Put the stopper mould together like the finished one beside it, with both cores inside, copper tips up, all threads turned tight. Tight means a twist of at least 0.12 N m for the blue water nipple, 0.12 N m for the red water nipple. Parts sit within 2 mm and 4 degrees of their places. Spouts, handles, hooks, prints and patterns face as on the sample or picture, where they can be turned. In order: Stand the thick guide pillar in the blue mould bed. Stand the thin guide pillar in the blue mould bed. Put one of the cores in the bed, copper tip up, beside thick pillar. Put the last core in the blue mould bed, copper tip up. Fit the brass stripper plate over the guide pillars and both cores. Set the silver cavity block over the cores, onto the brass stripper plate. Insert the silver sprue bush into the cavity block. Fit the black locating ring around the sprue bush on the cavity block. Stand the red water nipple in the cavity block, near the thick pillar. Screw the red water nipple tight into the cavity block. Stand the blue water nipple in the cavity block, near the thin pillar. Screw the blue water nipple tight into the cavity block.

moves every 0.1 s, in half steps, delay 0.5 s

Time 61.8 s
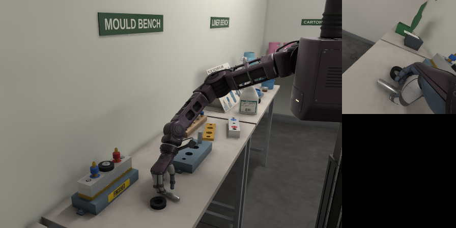C518 R498632453520596481432499426028t513519604i520559605m505559605r492534556l482533550e546558518

Rm500502501
hold
hold
R503502498497500502500t500505500i500496500m500496501
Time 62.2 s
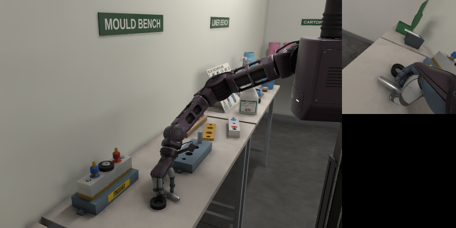C518 R498634453519596480432499426027t513519604i520559605m505559605r492534556l482533550e547560517

R502502499494500506500
Rt500505500
Rt500504500i500496500m500495500
R504504500500500500500t500504500i500496500m500494499
Rt500504500m500494500
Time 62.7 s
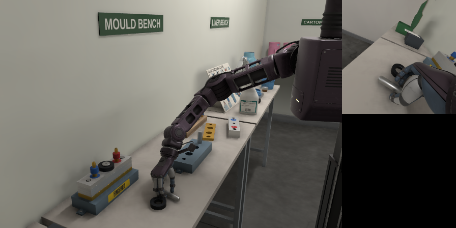C518 R498634453518596480432497426027t512519604i520559605m505558605r492534556l482533550e547560518

Rt500504500i500496500m500495500
Ri500496500m500497500
Rt500499500i500496500m499500500
Rt500505499i499499500m499497499
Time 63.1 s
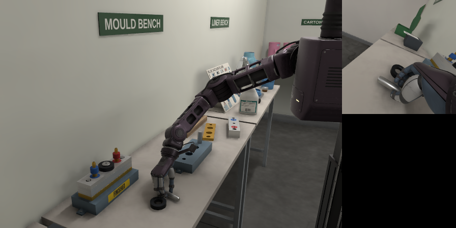C518 R498634452516596477432494426018t513524605i520555605m506555606r492534556l482533550e548561519

Rt501512496i499497499m499494498r500500498l500500498
Rt502519493i499494497m500491496
Rt502519493i499492497m500491496r500500497
R502500499m499490496l501500498
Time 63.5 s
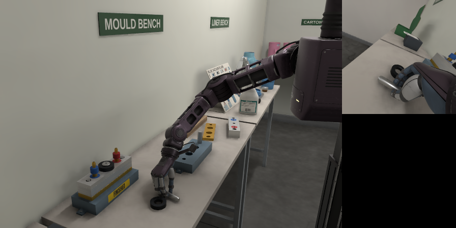C518 R498634452516596477432494427013t513526605i520551605m506552606r492534556l482533550e548561519

R502494499m499490496r500500498
R502488499r500500498l501500498
R502482499t501512496i499494498m500493497r500500498l500500498
R502480499r500500498e494478506
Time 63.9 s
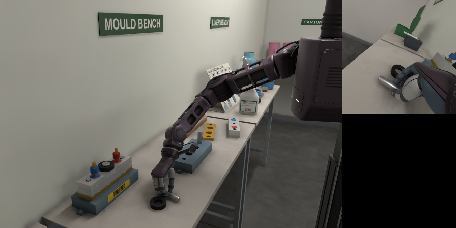C518 R498635452516596477432494427010t513529604i520551605m506552605r492534554l482533549e548561519

R502476499r500500498l500500498
R501478497t501513496r500500498
Rt501515495i499493498m500492497r500501498l500501498
Rt501517494i498492497m499491496
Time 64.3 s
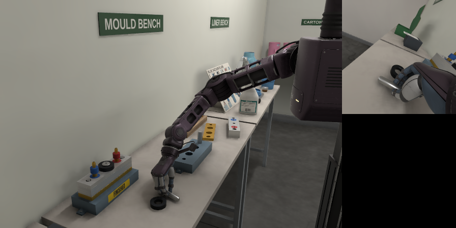C518 R498633453516596477432494427010t513528604i520551605m505551605r492533552l483533547e548561519

hold
Rr499501499l500501499
hold
hold
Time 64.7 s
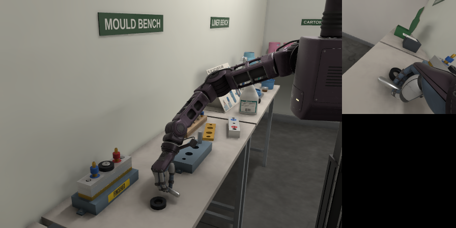C518 R498630453516596477432494427010t513528604i520551605m505551605r492533549l482533545e547557521

R502482496505498504500
R502464496511496512500
R503448498517492518500r500501499e472414504
R508442502522490522500e479414507
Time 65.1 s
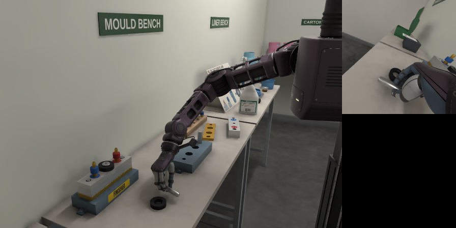C518 R498629453516596477432494427010t512528604i519550605m505551605r492535548l482534543e547556521

R515446510524490526500e496442521
R515454519526490529500
R517466530524490530500
R518476536525490532500
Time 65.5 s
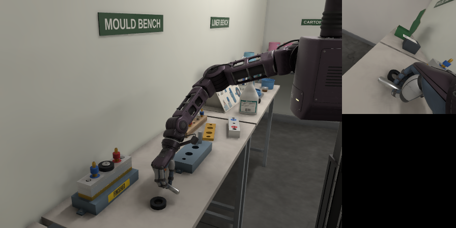C518 R498625453512598482434494425010t512528604i519550605m504551605r491535548l482535543e545551521

R521484541523490533500
R521490541523490533500
R522494543523488533500
R523494544524488535500
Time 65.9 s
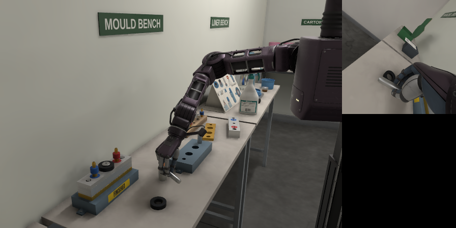C518 R500616456495600499440496420010t512528604i519550605m504551605r492536547l482535543e544540525

R524496546521488534500
R524496546521490534500
R523496544520488535500e541516536
R523498544520488535500
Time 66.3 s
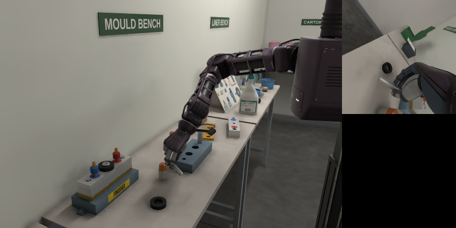C518 R503613465473595513447496415010t512528604i519550605m504551605r492536547l482535543e549542534

R521498545520488535500
R522498547518490536500
R522498547519488538500
R522498547516488537500
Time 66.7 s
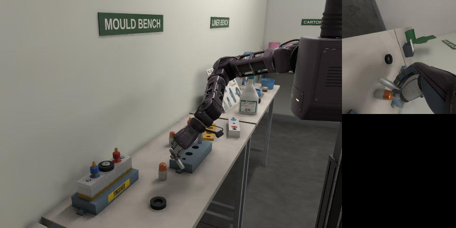C518 R506612475450583523454497411010t512528604i519550605m504551605r492536547l482535543e557546542

R522496547516488537500
R520498548514488538500e560512528
R518504545514488538500
R516512541513490534500
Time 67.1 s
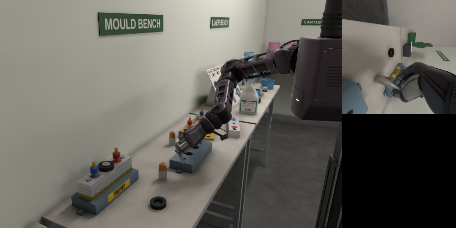C518 R510611486427563528463499407010t512528604i519550605m504551605r492536547l482535543e570551551

R514520529509492525500
R509526516505494513500
R502520503
R499508498501500502500
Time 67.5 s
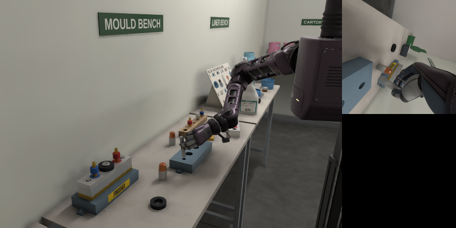C518 R513610494414543527470500405010t512528604i519550605m504551605r492536547l482535543e579553556

hold
Rt500517494i499492497
hold
hold
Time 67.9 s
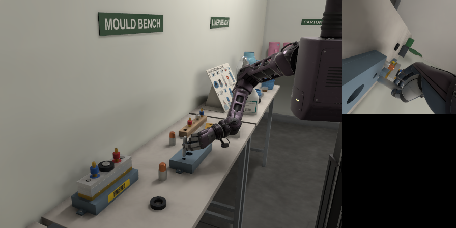C518 R515613500407528524475501403010t512528604i519550605m504551605r492536547l482535543e586557557

hold
hold
hold
R499498498
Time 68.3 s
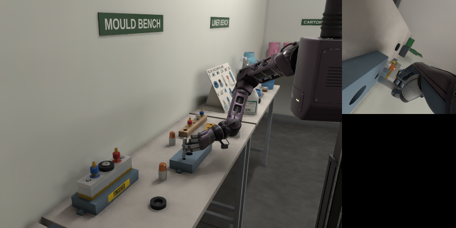C518 R515614500407528525474501403010t512528604i519550605m504551605r492536547l482535543e586557557

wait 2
R501500497
hold
R501500497497500499500
R499502498494500497500
R500506500493500495500
R502508499495500496500
R502508499
R501508497
R501508497
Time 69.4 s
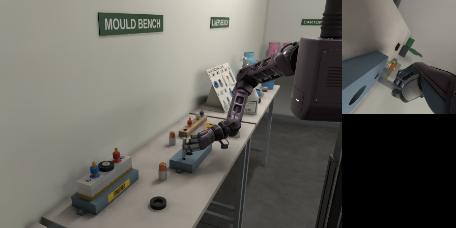C518 R515614500407528524475500403010t512528604i519550605m504551605r492536547l482535543e586557557

R501508497
hold
R501502497
hold
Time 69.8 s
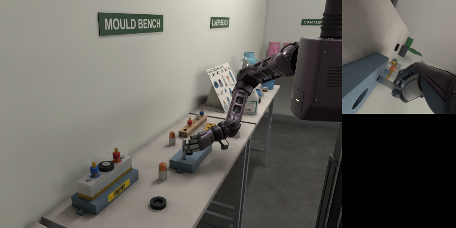C518 R515616500408531523474497403010t512528604i519550605m504551605r492536547l482535543e586558557

hold
hold
hold
R499504498
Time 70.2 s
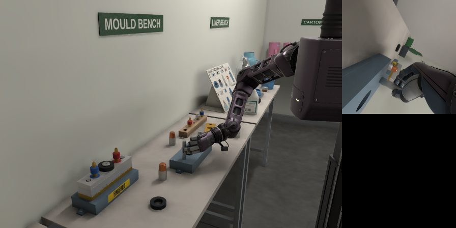C518 R515617500408531523474497403010t511528604i519550605m504551605r492536547l482535543e586559556

R499508498
R499512498
R500512500
R500510500
Rt504517494
hold
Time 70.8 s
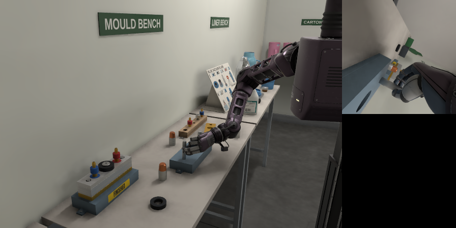C518 R515617500408531523474497403010t511528604i519550605m504551605r492536547l482535543e586559556

hold
hold
Rt502509498i500496499m500495499
R500502500t499500500i500499500m500499500
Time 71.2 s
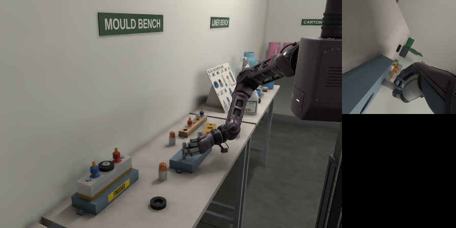C518 R515619500408531523475497403010t510528604i519550605m504551605r492536547l482535543e586560556

R500500500t500498500i500502500m500502500
R502498499499500498500t500496500i500504500m500504500
R507490496498504497500t501492499i500509500m500508499r500500501l500500501
R512480493498508492500t502492500i500509501r500497503l501498502
R511472491496516484500t502495500i500505500m501504500r500498505l500498504
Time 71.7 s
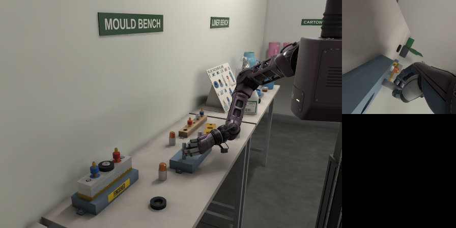C518 R515619500408531523475497403010t510528604i519550605m504551606r492536547l482535543e586560556

R505470493493522476500r500499503l500499503
R497470495490524474500t501500500r500500502l500500502e481472504
R494472497489526472500t501500500r500501503l500501503
R494472497487526473500r500501503
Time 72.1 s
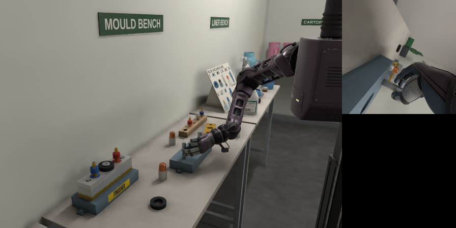C518 R516618500409533525473497404022t510522604i519556605m504557605r492536547l482535543e586560556

R494474497486526471500
R495476498484526472500r500500502l500500501
R495478498483526475500
R495482498482526476500
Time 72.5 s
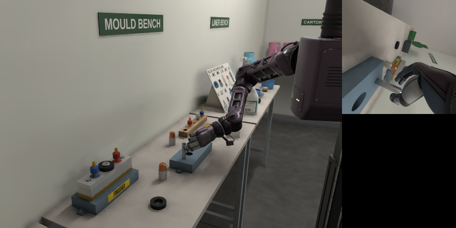C518 R517613499419548535459497409028t512519604i519559605m505559605r492534551l482533547e585556557

R493486499482526476500
R492488498480526477500l501499501
R495490498480526477500
R495492498478526478500
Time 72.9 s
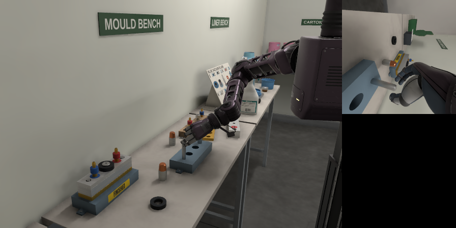C518 R516608499439567542441498419028t512519604i519559605m505559605r492534555l482534549e579550557

R494492501478528481500
R494494501476528482500e490486499
R494494501476526482500
R494494501475526484500
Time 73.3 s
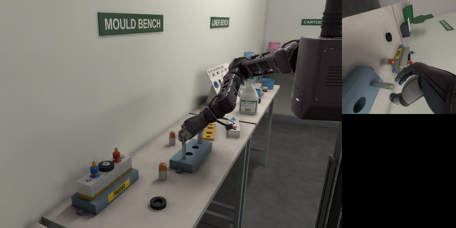C518 R515606499456580541429498429028t512519604i519559605m505559605r492534555l482533550e576548556

R494496501475526484500
R496498500473526485500
R495498503473526488500
R495498503473528488500
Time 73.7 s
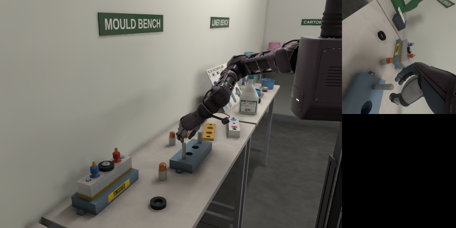C518 R515606500478592533416499446028t512519604i519559605m505559605r492534555l482533550e574545555

R497500502473526490500
R498500501475522493500
R498500501481518495500
R498500501489512497500
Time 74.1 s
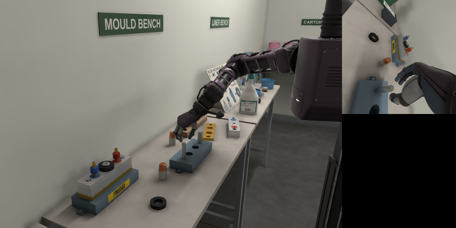C518 R514605500491598520408500460028t512519604i519559605m505559605r492534555l482533550e574544556

R500500500
hold
hold
hold
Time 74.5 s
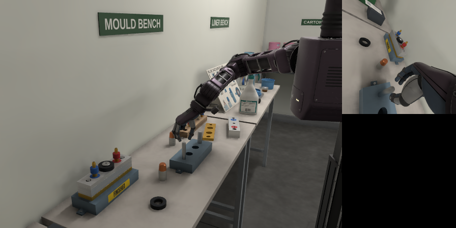C518 R513605500499600503403500476028t512519604i519559605m505559605r492534555l482533550e576545557

hold
R501500497t500505500i500497500m500494499
Rm500494499
R500502496i500497500m500495500
R498502497t500504500i500497500m500496500
R499504498t500503500i500497500m500496500
Rt500503500i500497500m500495500
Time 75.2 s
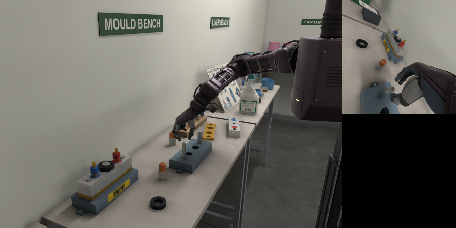C518 R513605500500600500402500479028t512519604i519559605m505559605r492534555l482533550e577545557

R501502497t500504500i500497500m500495500
R500502496t500504500i500497500m500496500
R498502497t500504500i500496500m500495500
R499504498t500504500m500495500
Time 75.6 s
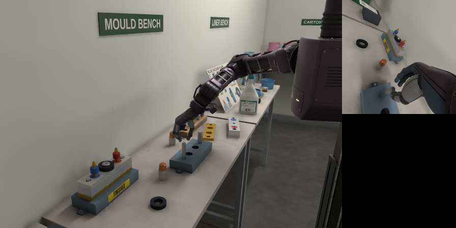C518 R513606500500600500402500479017t513524604i519555605m505553605r492534555l482533550e576545557

R502508499t500504500i500496500m500495500
R504514500t500504500i500496500
R504518500t500504500i500496500
R505522502t500499500i500496500
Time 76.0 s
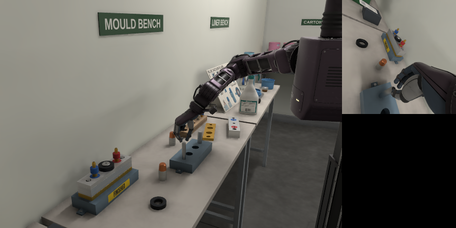C518 R513607500500600500402500479009t513528604i519552605m505548605r492534555l482533550e576546557

R504526502t500499500i500496500
R504528502t500503499i500499500
R504530500t501509498i500498499m500499500r500500499l500500499
R504532500t501514495i499497498m499496498r500500497l500500498
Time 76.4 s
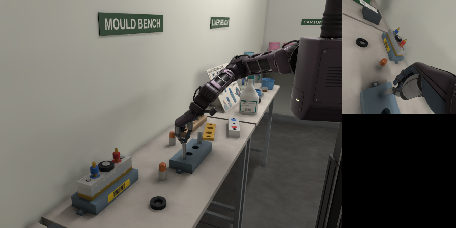C518 R513608500500600500402500479000t513532605i519548605m505541604r492534555l482533550e576546557

R503526501t501515495i499496498
Rt500507498i499499499m500499500l501500498
Rt500505498r500500498l501500498
hold
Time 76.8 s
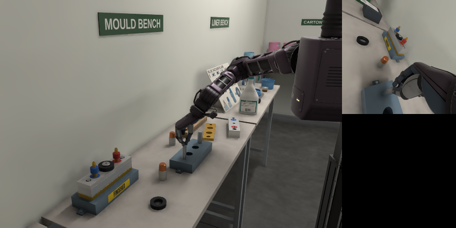C518 R513611501499600500402499479000t513533604i520543605m505540604r492534555l482533550e577548556

hold
R500516500501500497500t500502499i500501500m500502501
R499508498t500491501i501509501m501513503r500500501l500500501
R499498498t500479502i502519501m501520503r500500503l500500503e497488502
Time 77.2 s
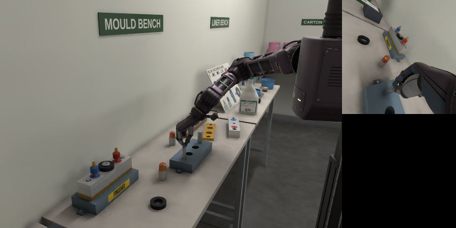C518 R514612500499600500402499479000t513537604i520545605m505540603r492534553l482533548e577549556

R499488498t499474502i502521501m501523503e499488503
R499486510500504500500t499477501i500516500m500523502r500500503l500500502e506488506
R494488526500508500500t500489500m499515500l500500501
R489494550500516500500t500496499m499507499
R485498571500522500500m500502500
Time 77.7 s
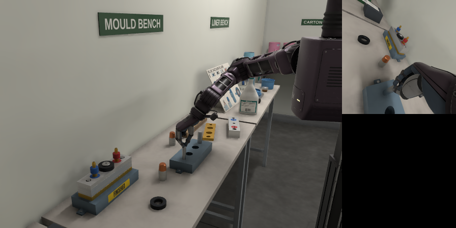C518 R514612500500600500402500479006t513531604i520553605m505546603r492534552l483533548e577548556

R481502589500526500500m500499500
R479504601500530500500
R479504604501532502500
R478504607501534502500
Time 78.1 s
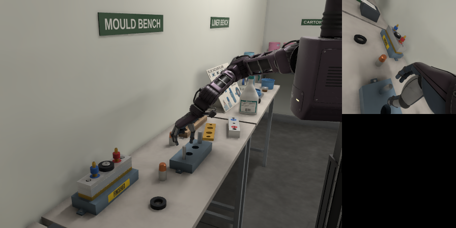C518 R512610506500600500401500484046t513510605i520568606m505569605r492534555l482533550e578546558

R478506607502532499500e511488507
R478508602500532500500e502490503
R479510592501528502500
R483512579501524502500
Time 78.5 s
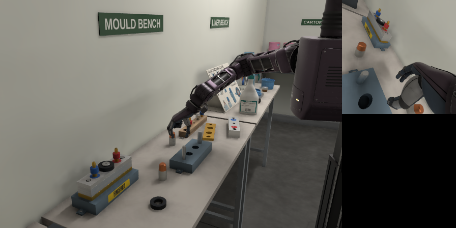C518 R509611522500600500400500501046t513510604i520569605m505568605r492534555l482533550e583545560

R489516554502518499500
R493518532502510499500
R498512513
R501504502501502502500
